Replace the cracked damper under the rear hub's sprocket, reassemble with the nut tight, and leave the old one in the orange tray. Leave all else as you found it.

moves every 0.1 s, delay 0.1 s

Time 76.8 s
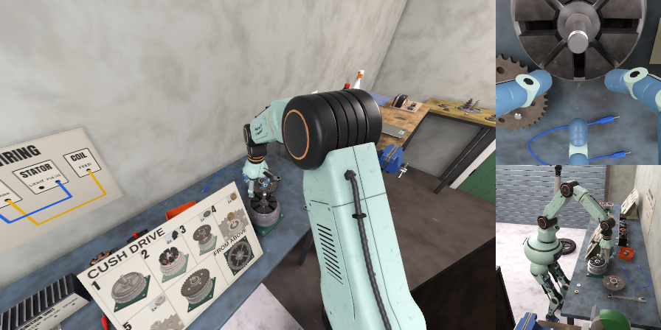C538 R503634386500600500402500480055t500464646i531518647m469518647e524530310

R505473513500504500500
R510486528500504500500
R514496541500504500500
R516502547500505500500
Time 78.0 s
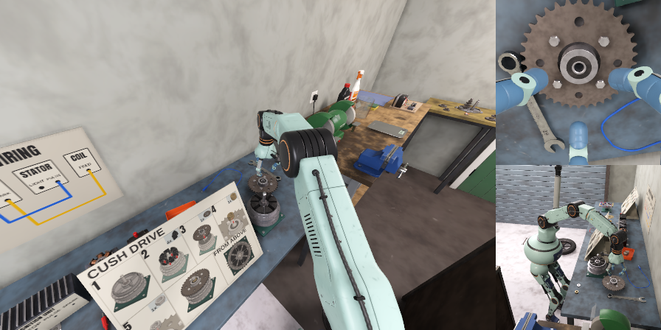C538 R515645421500600500400500502058t500463646i532519647m468519647e527560338

R500504500
hold
hold
R499510500
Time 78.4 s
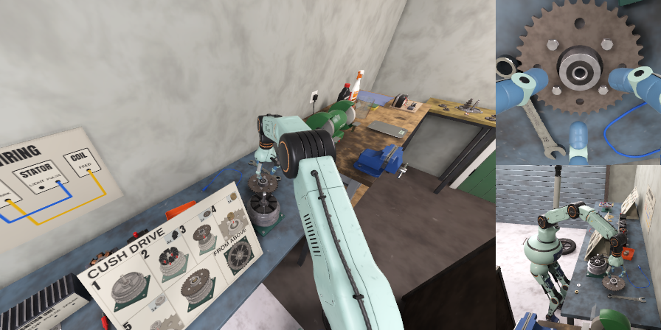C538 R515647421500600500400500502058t500463646i532519647m468519647e527560338

R499520500
R499525500
R499526500
R499520500
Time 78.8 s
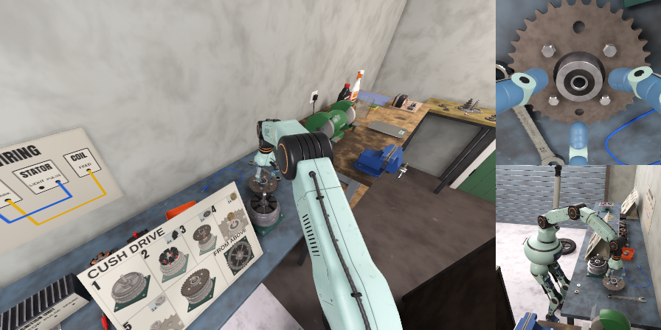C538 R515656421500600500400500502058t500463646i532519647m468519647e527564340

R499512500t500505500i494496499m505497500
R500507500t500511500i489493499m510494500
R500503500500499500500t500511500i489493500m510494500
Rt500511500i490494500m510494500
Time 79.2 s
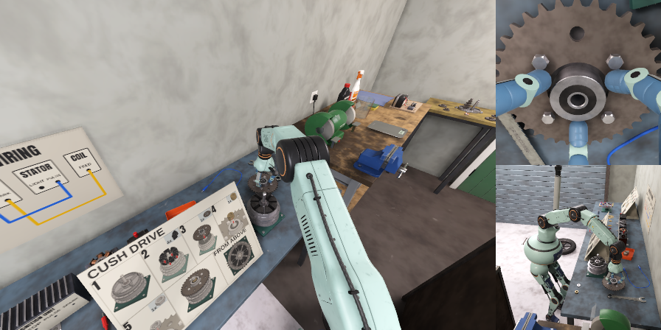C538 R515661421500600500400500502045t500470647i526515647m473516647e526566340

Rt500505498i492495497m508495497
Rt500518492i477487487m524487487
Rt500529484i465479475m536479475
Rt500531483i463478473m538478473
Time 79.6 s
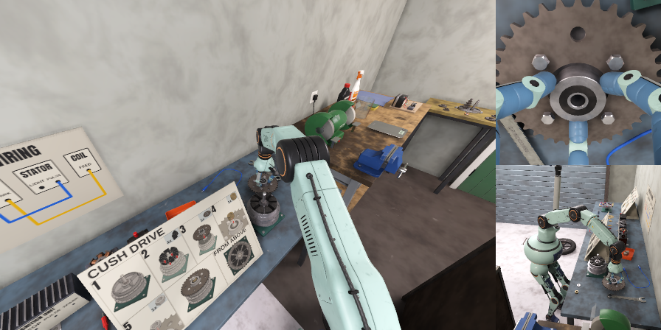C538 R515661421500600500400500501041t500471647i524514647m475515647e526566340

Ri464479474
R500496501t500530484
R500490501
R500481500
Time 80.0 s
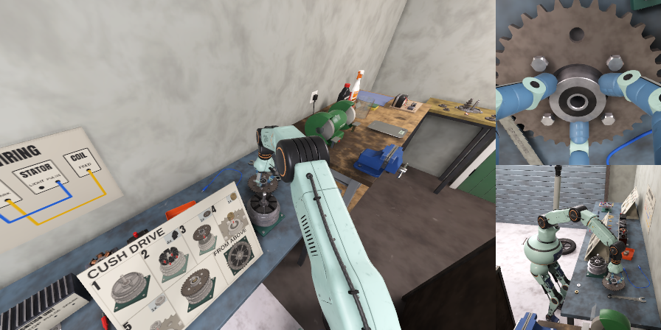C538 R515661420500600500400500501040t500472646i524514646m475516647e527566340

R500470499500499500500
R500459499500497500500
R500452500500496500500
R500449500500496500500
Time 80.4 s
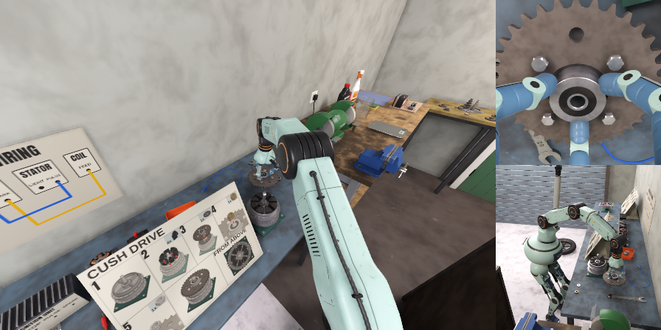C538 R514644421500600500400500497040t500472646i524514646m475516647e527559337

R501450499500496500500
R500450497500496500500
R500451494500496500500
R499457485500496500500m536476474
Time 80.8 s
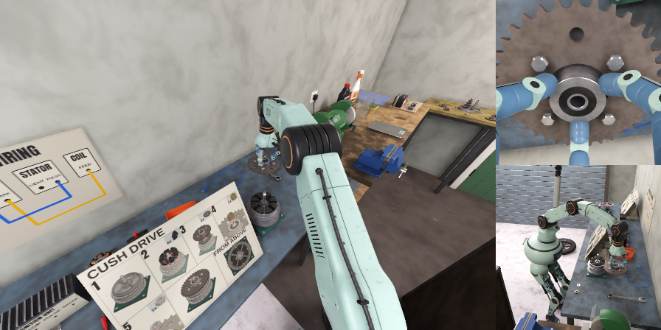C538 R514624420500600500400500491040t500472646i524514646m475516647e528553333

R499468472500496500500
R498481461500495500500
R497490455500495500500
R497496453500496500500
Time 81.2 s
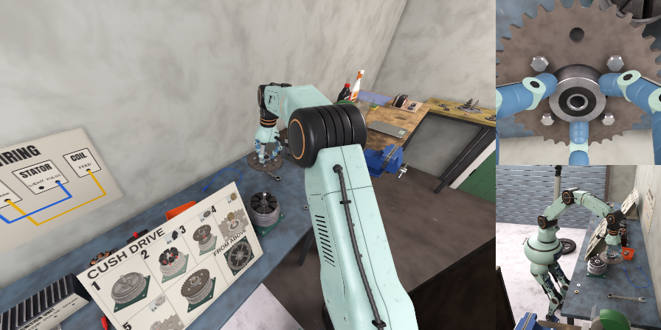C538 R513615404500600501401500484040t500472646i524514646m475515647e528536319

R497497453500497500500
R497497452499497500500
R497497453499496500500
R498502462499497500500
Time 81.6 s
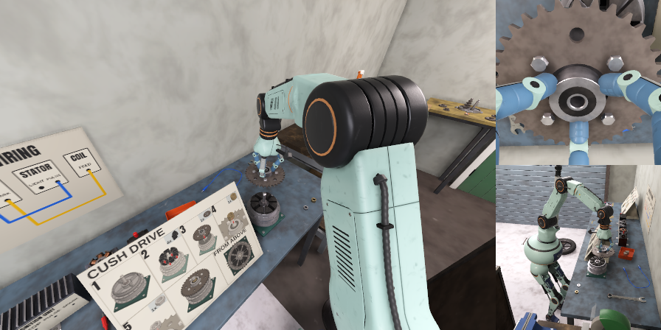C538 R512616384500600501402500479040t500472646i524514646m475515647e529524302

R499510473499498500500
R499517485
R500517495
R500512499i464481475
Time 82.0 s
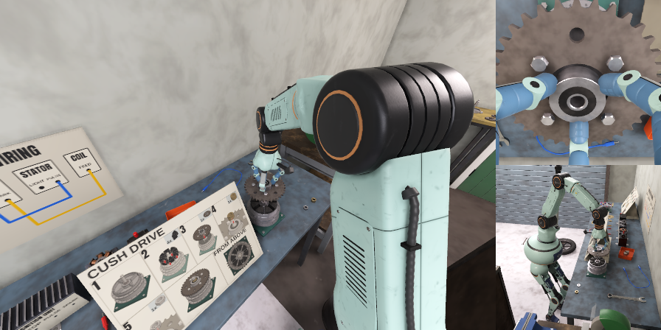C538 R512623376500600500403500477040t500472646i524514646m475515647e529522299

hold
hold
hold
hold
R501501500501499500500
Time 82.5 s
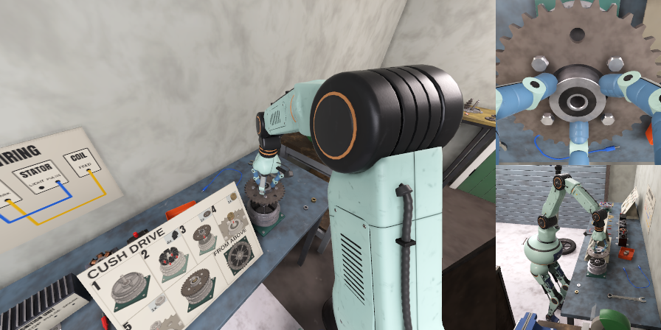C538 R512624376500600500403500477040t500472646i523514646m475515647e529522299

R502504499501499501500
R501504499
R500504499
R500504499i464479475m536475473
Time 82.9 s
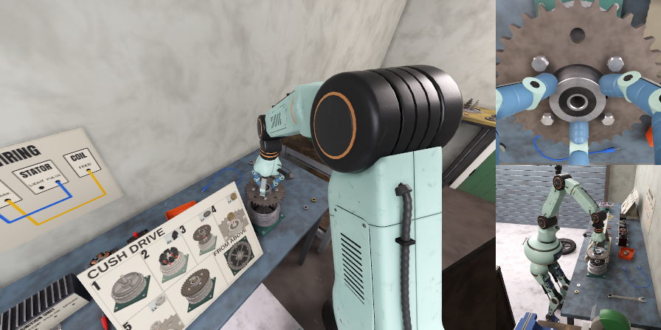C538 R512627376499600501403499476040t500472646i523515646m475515647e529523300

R500503500
R500500500
hold
hold
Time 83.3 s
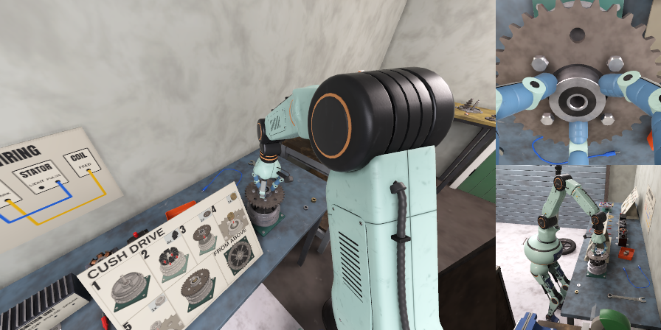C538 R512629376499600501403499476040t500472646i523514646m474515647e529523301

R500503500
R500510500
R500512500
R501509500
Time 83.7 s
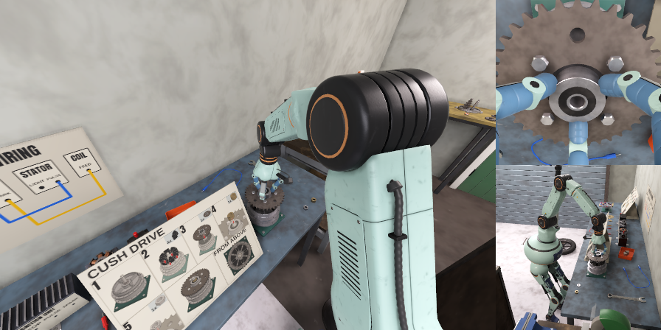C538 R512633376499600500403499476040t500472646i523514646m474515647e528524303

R501508500
R501508500
R500507500
R500506500
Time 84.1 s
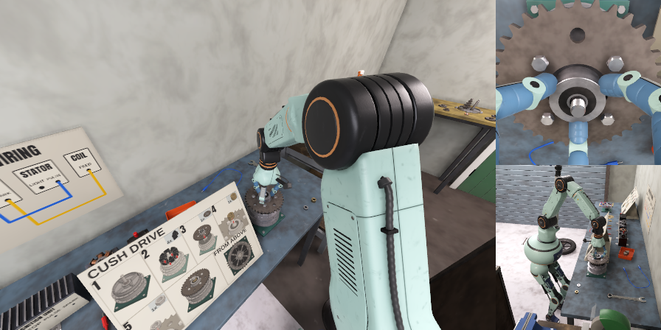C538 R512638376499600501403499476040t500472646i523514646m474515647e528526305

R501502500
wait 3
R500499500t500523490i472484483m529481482
Rt500508497i489494496m511493496
Rt500499500i501500500m499500500
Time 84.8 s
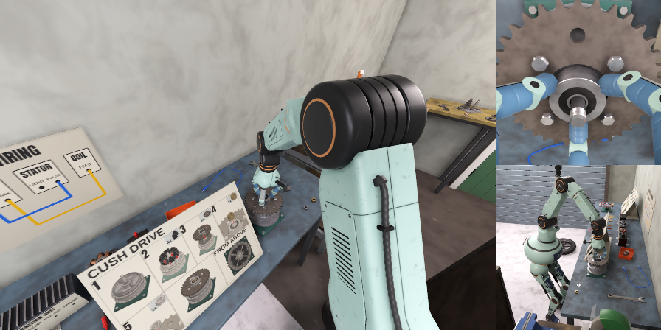C538 R512639376499600501403499476042t500471646i524515646m474515647e528526306

Rt500497500i503501500m498501500
Rt500496500i504502500m496502500
Rt500494500i506503500m496503500
Rt500496500
Rm499501499
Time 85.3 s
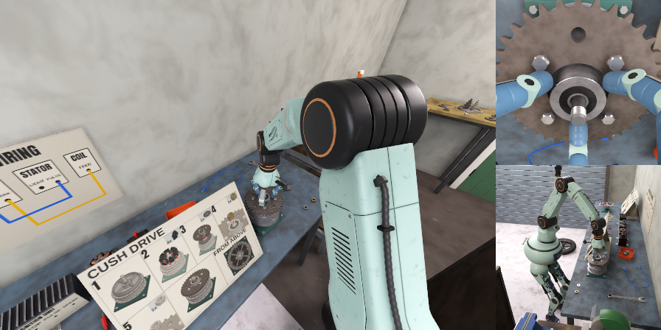C538 R512639376499600501403499476053t500466646i529517647m469518647e528526305

R501499500
R501493500t500498501
R500485499t500504501i496497500m505497500
R500475499t500510500i492495500m508495500
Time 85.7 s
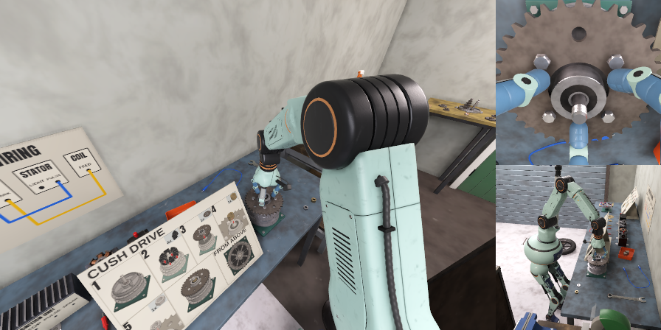C538 R512637376499600501403499476056t500464647i531518647m469518646e528525304

R502470501t500507498i491495498m508495498
R510474504t500519493i476486489m523486490
R521483508t500503499i496498499m503498499
R534492513t500512496i487492494m513492494
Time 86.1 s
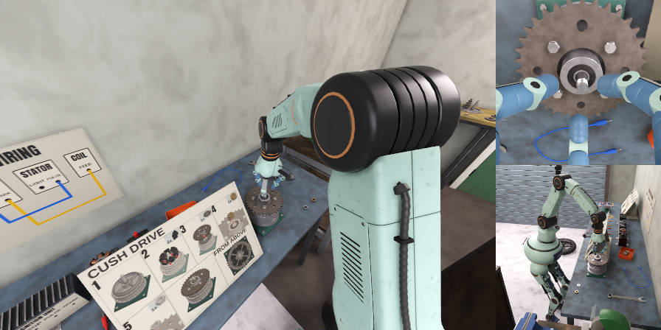C538 R515625377499600501403499476019t500480643i514508642m485508642e531522300

R545497516500500499500t500493504i510505505m491505505
R550500518
R551500518i510506505
R551500518
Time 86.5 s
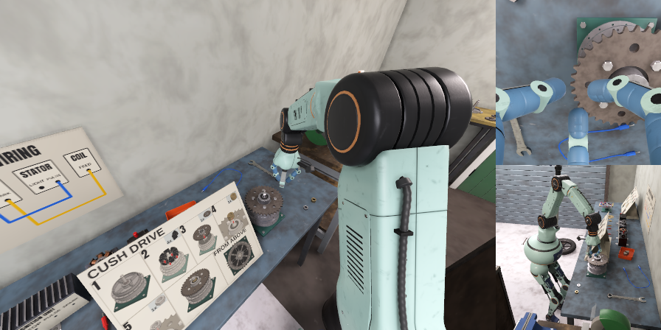C538 R535624384499600501403499476031t500476646i520511645m480511645e537525305

R550500519
R550501519
R550504518500500499500
R546513516
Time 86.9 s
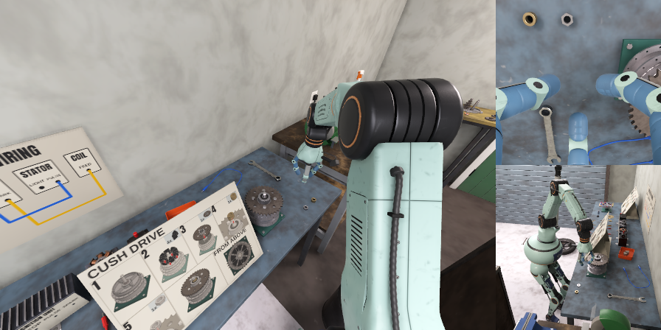C538 R557624392499600500403499476035t500474647i522513647m478512646e545530313

R541525515
R528538511
R515548506
R505549502
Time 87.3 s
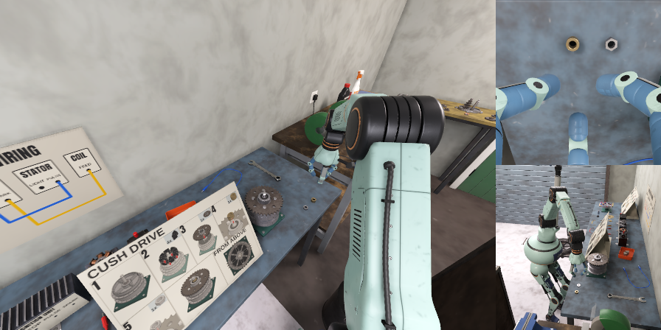C538 R572637398499600500403499476035t500474647i522513647m478513646e552539322

R501547501
R500535500500500499500
R500522500
R499512499
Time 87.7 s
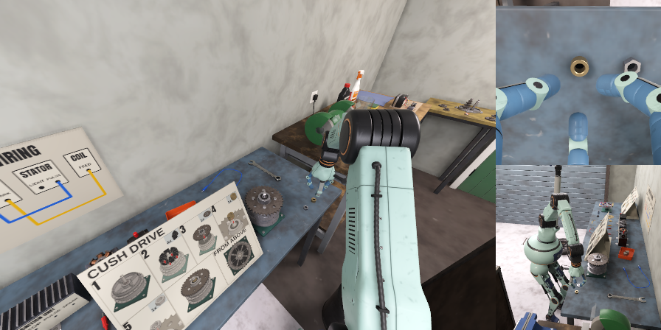C538 R574655398500600500403500476035t500474647i522513647m478513646e553545328

hold
hold
hold
R500509500
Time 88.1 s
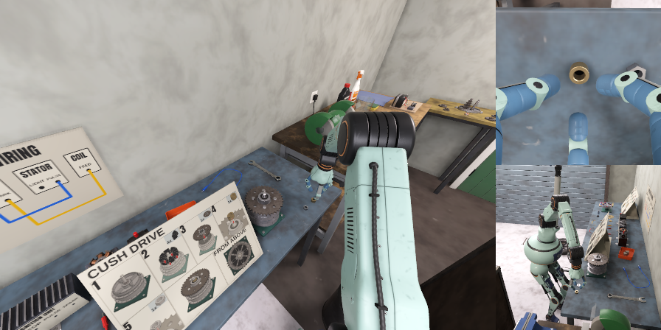C538 R573657398500600500403500476035t500474647i522513647m478513646e553545328

R500518500
R500521500501501500500
R500520500t500505500i496497500m504498500
R500516500500500500500
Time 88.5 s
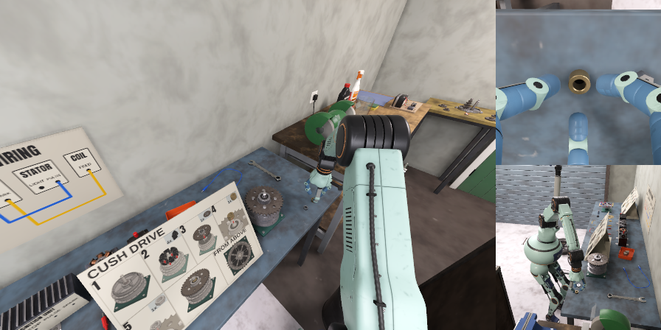C538 R573663398500600500403500477035t500474647i522513647m478513646e554548330

R500510500t500505500i495497500
R500505500t500505500i495498500m504498500
Rt500505500i495498500m504498500
Rt500505500i495497500m504498500
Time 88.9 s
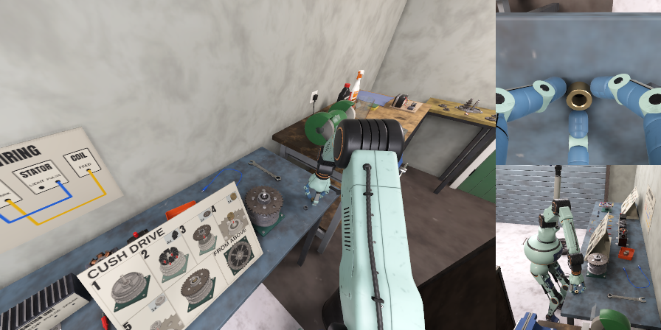C538 R573669398500600500403500477022t500481647i517510647m483510646e554551332

Rt500505500i495497500m504498500
R500499500t500503499i496498498m503498499
R500492500t500506497i491495495m508495496
R500484500t500510494i487492491m513492492
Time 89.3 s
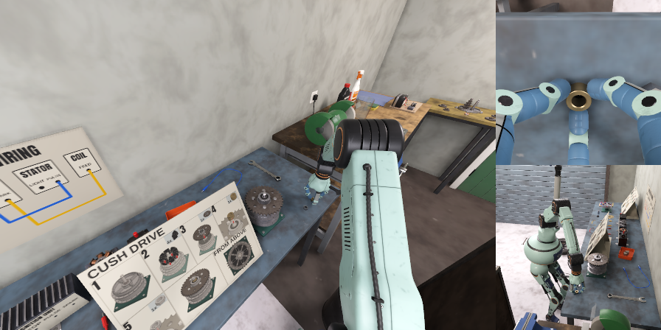C538 R573668398500600500403500477018t500484647i515509647m484509647e554550332

R500473500t500511494i486492492m514492492
R500463500m513493493
R500454500i487493493
R499450499
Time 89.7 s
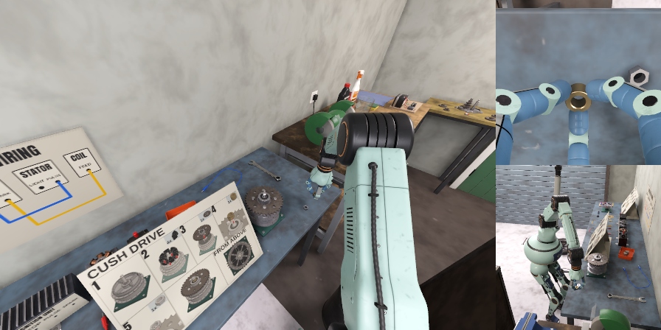C538 R573654398500600501403500477016t500484646i514508646m486509646e552542326

R497448498
R494448497
R483454494
R470464489
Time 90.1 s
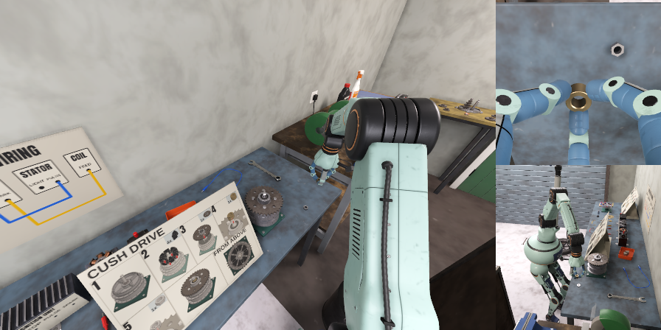C538 R571631397500600501403500477016t500485646i514508646m486509646e549534317

R459477486
R453489484
R451497483
R450499483
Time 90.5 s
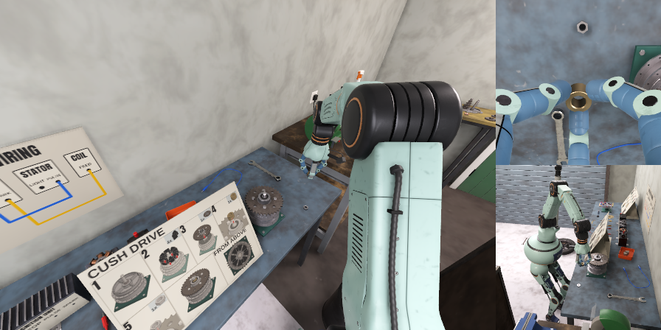C538 R553623391501600501403501477016t500485646i514508646m486509646e541527309

R450500483
R450500482
R450501482m512492493
R451501483
